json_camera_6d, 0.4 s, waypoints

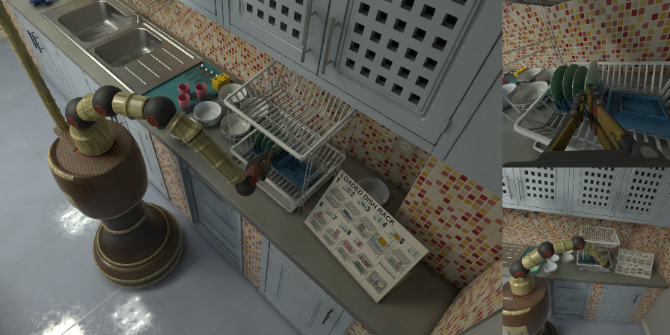R 84 -64 1657, 38 -48 79, 89 41 -18, 4. Base. Camera 1424, 0 -61 -79
{"arm": {"position": [0.084, -0.064, 1.657], "rotation": [0.235, -0.776, -0.585, 0.895, 0.408, -0.181], "gripper": 0.004}, "base": [0.000, 0.000, 0.000]}

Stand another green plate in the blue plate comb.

{"arm": {"position": [0.099, -0.066, 1.684], "rotation": [0.211, -0.790, -0.575, 0.897, 0.390, -0.207], "gripper": 0.000}, "base": [-0.001, 0.000, 0.000]}
